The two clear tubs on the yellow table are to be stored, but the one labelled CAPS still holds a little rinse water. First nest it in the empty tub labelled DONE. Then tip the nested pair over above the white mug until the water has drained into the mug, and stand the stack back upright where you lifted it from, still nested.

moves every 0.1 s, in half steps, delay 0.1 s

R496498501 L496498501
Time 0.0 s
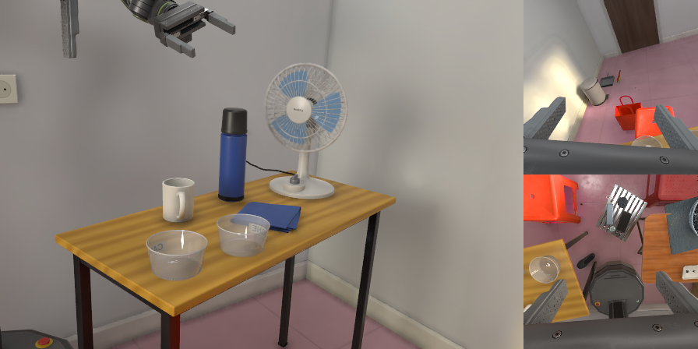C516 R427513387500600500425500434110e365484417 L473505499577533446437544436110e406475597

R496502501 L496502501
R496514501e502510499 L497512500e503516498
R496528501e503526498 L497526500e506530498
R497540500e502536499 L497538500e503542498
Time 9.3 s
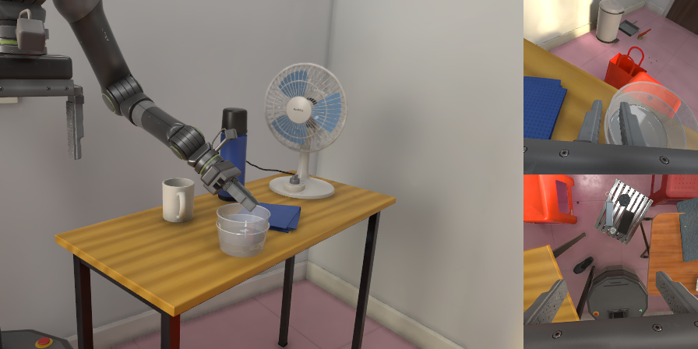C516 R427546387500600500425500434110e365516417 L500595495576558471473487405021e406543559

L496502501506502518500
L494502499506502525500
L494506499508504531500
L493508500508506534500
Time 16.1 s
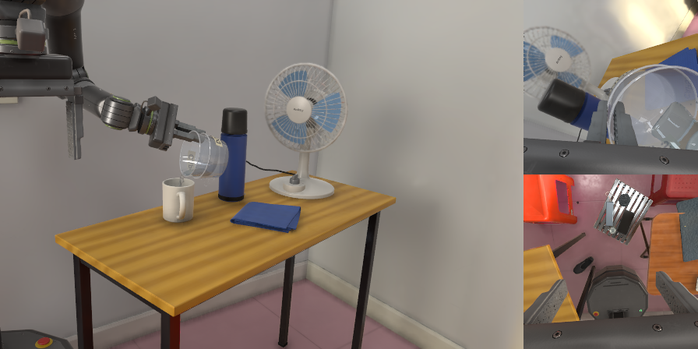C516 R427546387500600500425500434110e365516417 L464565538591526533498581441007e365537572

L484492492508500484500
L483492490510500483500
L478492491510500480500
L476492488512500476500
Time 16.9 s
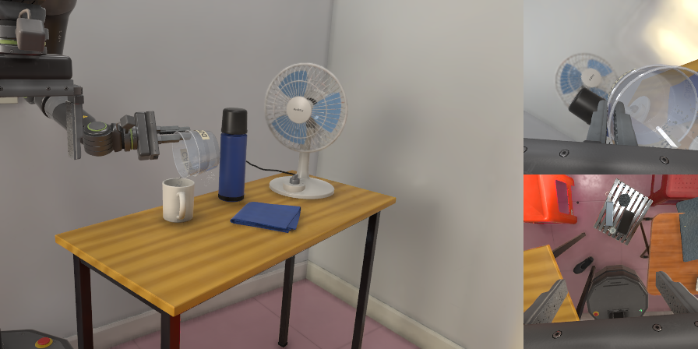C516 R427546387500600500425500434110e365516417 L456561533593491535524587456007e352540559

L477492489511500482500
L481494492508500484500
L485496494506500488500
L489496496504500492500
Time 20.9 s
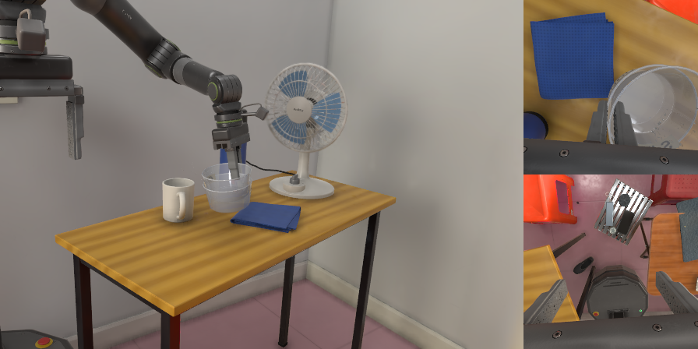C516 R427546387500600500425500434110e365516417 L489587518516598492463498407007e429518577

L524536415488486514500
L522534426492490506500
L517532445497494502500
L513528463498496501500
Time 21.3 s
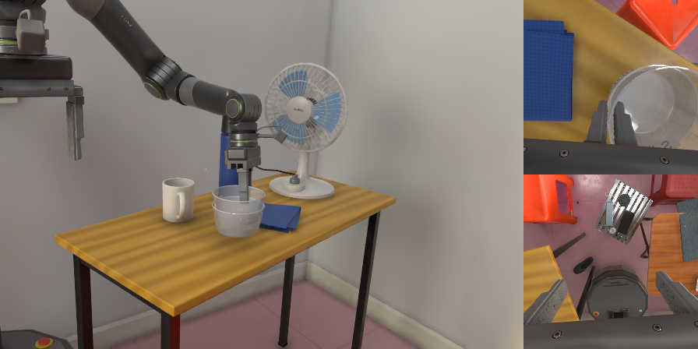C516 R427546386500600500425500434110e365516417 L495596500508598484471487405007e433530557

L511524477499498498500
L505520486
L500518493
L500514497
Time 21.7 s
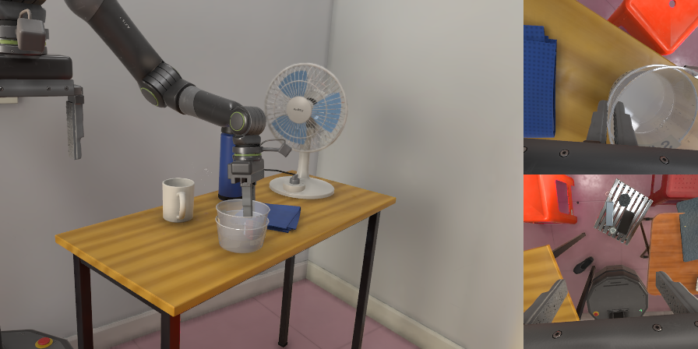C516 R427546387500600500425500434110e365516417 L497602495508598484473487405007e434534547

L499508498
hold
hold
L497498502500500500517
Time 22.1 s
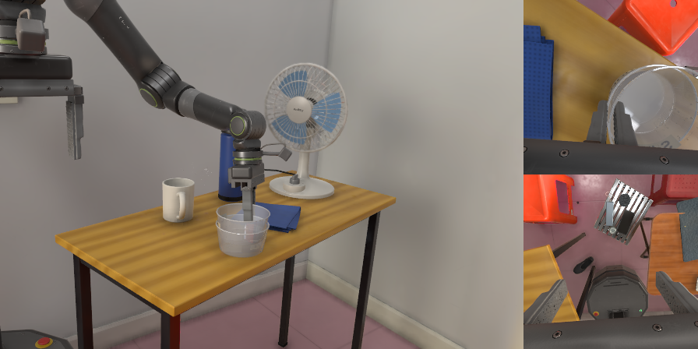C516 R427546387500600500425500434110e365516417 L497603495508598484472487405007e434534546

hold
L498498501
hold
hold
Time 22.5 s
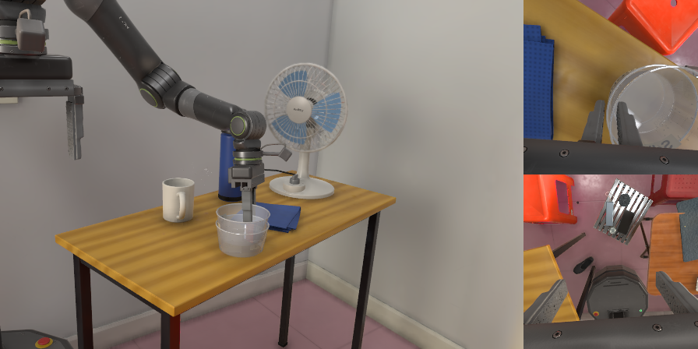C516 R427546387500600500425500434110e365516417 L497604495508598484473487405022e434534546

hold
L496488501
L495470504500500497500
L496456508498498491500
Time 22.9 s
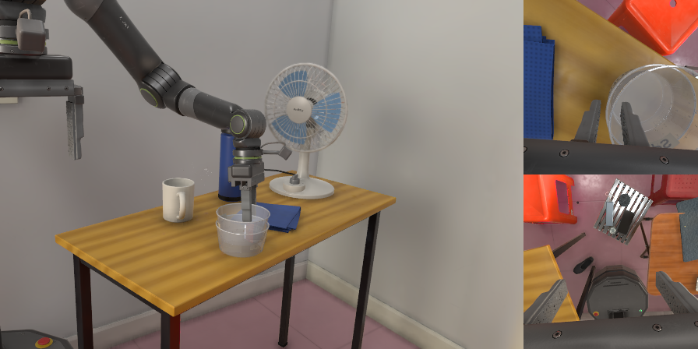C516 R427546387500600500425500434110e365516417 L497602495508598484472487405024e434534546

L497448510497498482500
L494448509495498474540
L492450509495496469540
L486454508495496469540
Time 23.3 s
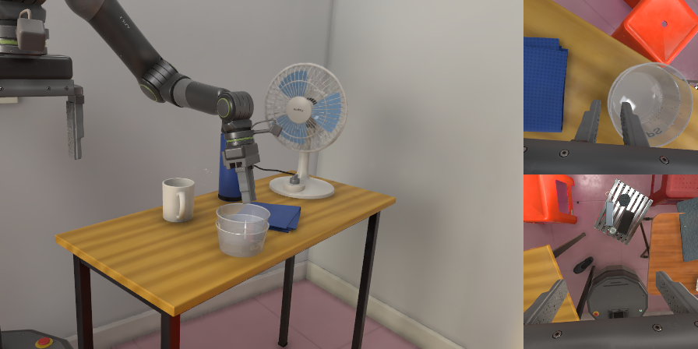C516 R427546387500600500425500434110e365516417 L497593497521596482472488405024e431532556

L480458507496498468540
L476462508495498466540
L472464509493498468540
L472464509495498469528
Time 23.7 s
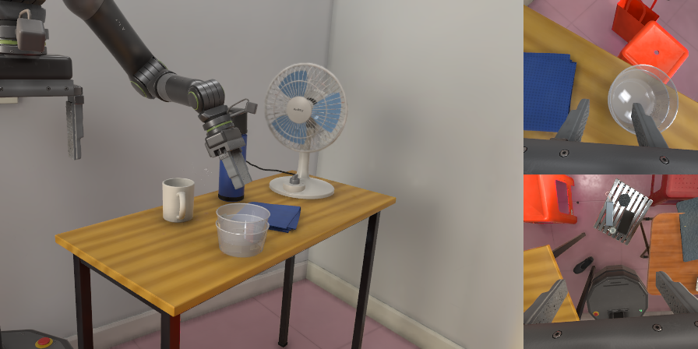C516 R427546387500600500425500434110e365516417 L492582499547586479472492404059e422531567

L473466507496496471500
L476472508495496476500
L479478505497498482500
L485484504500500490500
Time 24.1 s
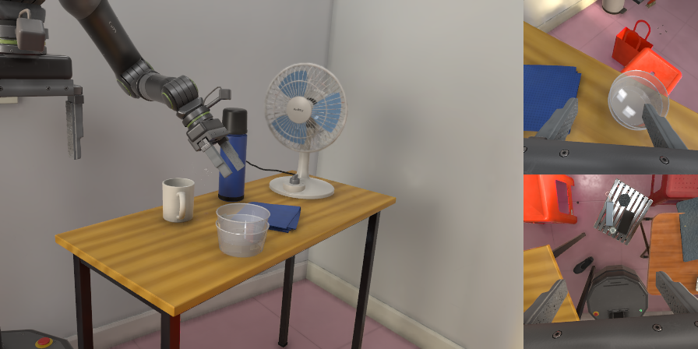C516 R427546387500600500425500434110e365516417 L487576500563574477473494404080e412532573

hold
hold
hold
hold
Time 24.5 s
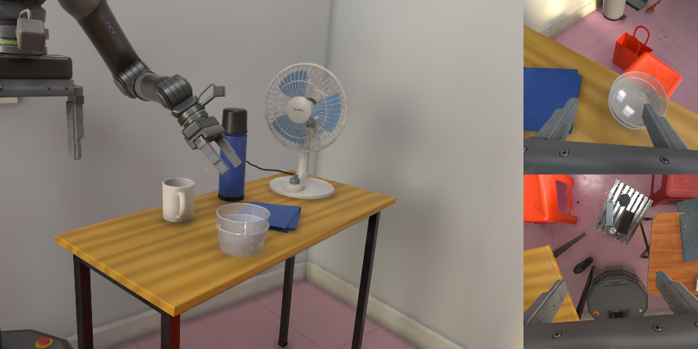C516 R427546387500600500425500434110e365516417 L486574501565572477473495404080e409533574

hold
hold
hold
hold
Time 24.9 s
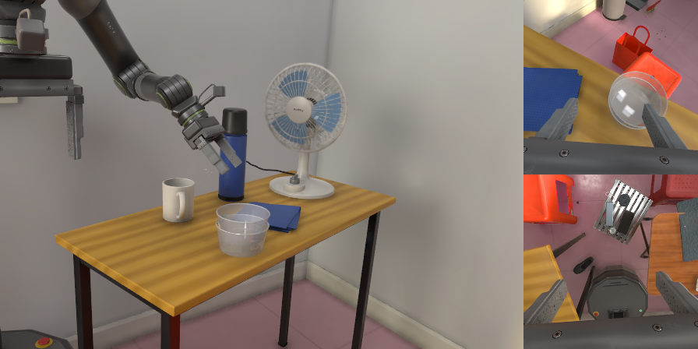C516 R427546387500600500425500434110e365516417 L486574501565572477473495404080e409533574

hold
hold
hold
hold
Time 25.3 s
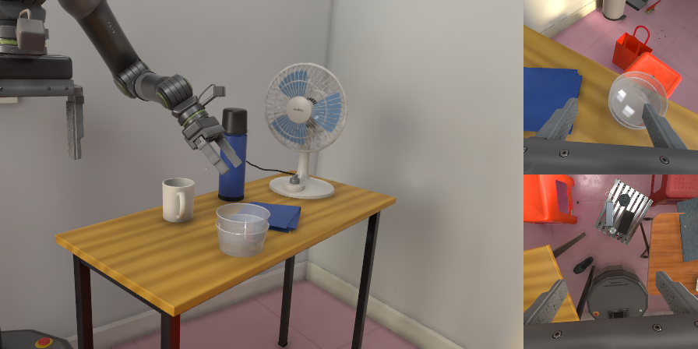C516 R427546387500600500425500434110e365516417 L486574501565572477473495404080e409533574

hold
hold
hold
hold
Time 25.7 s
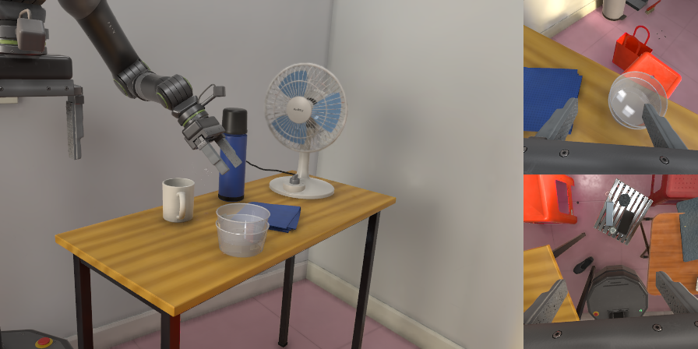C516 R427546387500600500425500434110e365516417 L486574501565572477472495404080e409533574

done
